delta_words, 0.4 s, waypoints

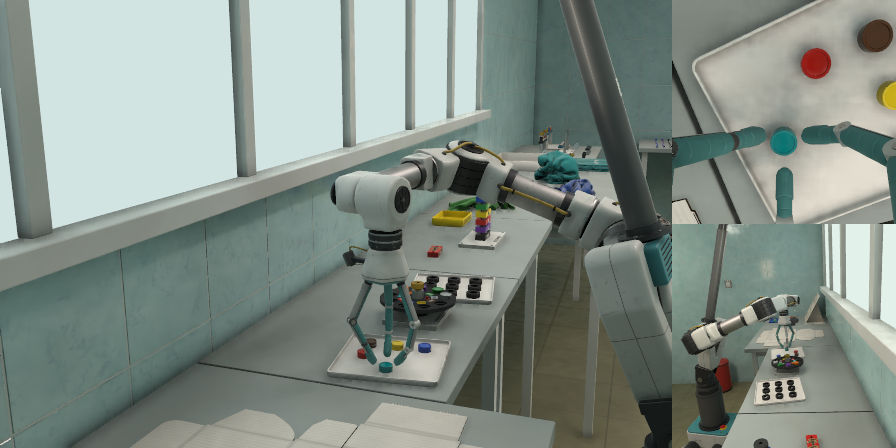R 80 509 1224, 0 100 0, 94 0 34, 36, tips 0 -24 199, 21 12 199, -21 12 199. Base. Camera 1361, 0 21 98, 100 2 0

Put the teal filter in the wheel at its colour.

R left 1 down 13 away 1 close 10t500505500i496498500m504497500 B500500500
